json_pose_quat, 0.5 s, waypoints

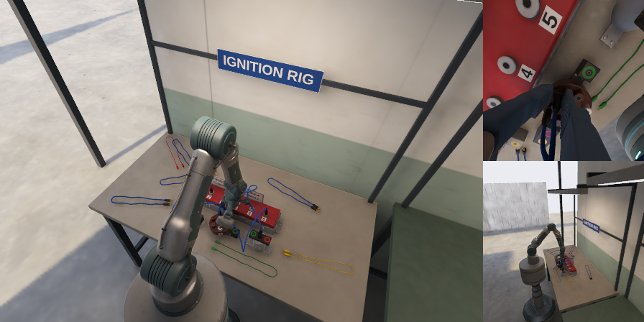R 412 -131 86, -1 15 -99, -99 11 3, 20. Base. Camera -274 -226 1179, 70 4 -71, 7 -100 2
{"arm": {"position": [0.412, -0.131, 0.086], "rotation": [0.046, -0.664, 0.744, 0.058], "gripper": 0.020}, "base": [0.000, 0.000, 0.000]}

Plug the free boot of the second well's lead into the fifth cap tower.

{"arm": {"position": [0.414, -0.126, 0.098], "rotation": [-0.014, -0.668, 0.744, 0.021]}}
